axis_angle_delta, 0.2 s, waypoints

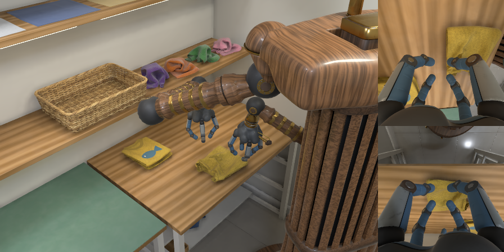R 413 139 114, 15 8 -98, 28 95 12, 50, tips 0 -35 179, 35 0 179, 0 35 179, -35 0 179. L 592 280 129, -7 -4 -100, -29 -96 6, 50, tips 0 35 179, 35 0 179, 0 -35 179, -34 0 179. Base. Camera -841 788 1196, 80 -24 -55, -31 -95 -3

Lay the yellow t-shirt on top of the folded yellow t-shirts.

right position: 0.0 -0.4 -0.2; rotation: 0.83 0.56 0.00 0.7; gripper: 5.0; thumb: 0.0 0.0 0.0; index: 0.0 0.0 0.0; middle: 0.0 0.0 0.0; ring: 0.0 0.0 0.0
left position: 0.7 -0.7 -0.2; rotation: -0.04 -0.02 -1.00 17.5; gripper: 5.0; thumb: 0.0 0.0 0.0; index: 0.0 0.0 0.0; middle: 0.0 0.0 0.0; ring: 0.0 0.0 0.0
base: 0.0 0.0 0.0
